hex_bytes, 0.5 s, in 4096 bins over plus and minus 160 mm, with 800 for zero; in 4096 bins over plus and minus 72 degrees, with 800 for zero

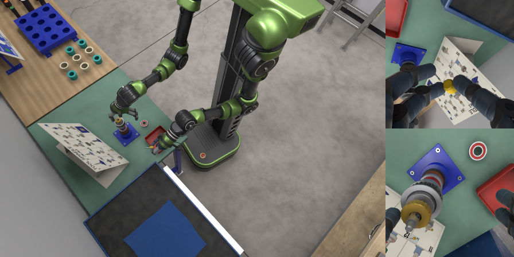R -335 1201 581, 0 100 0, 99 0 17, 107, tips 0 -65 145, 12 59 147, -12 59 147. L -156 1127 388, -57 82 -2, -33 -26 -91, 12, tips 0 12 146, 12 -24 147, -12 -11 147. Base. Camera 2257, 2 92 40, 100 -3 0

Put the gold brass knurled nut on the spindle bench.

7FF7D97FC80080080030680083680E8008008008008008008077FA7F2800800800FFF800800800800800800800800800801805800
